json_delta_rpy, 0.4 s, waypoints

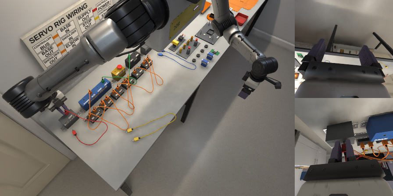R -286 -446 873, 38 0 -92, 0 100 0, 15. L 403 198 944, 0 0 -100, 0 -100 0, 94. Base. Camera 339 -540 1760, -32 40 -86, 79 61 0

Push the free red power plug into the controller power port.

{"right": {"position": {"x": -0.2, "y": -0.4, "z": -11.3}, "rotation": {"roll": 0.0, "pitch": 0.1, "yaw": 0.0}, "grip": 0.00}, "left": {"position": {"x": 0.3, "y": -0.4, "z": -0.4}}, "base": {"forward": 0.0, "left": 0.6, "turn_left": 0.0}}
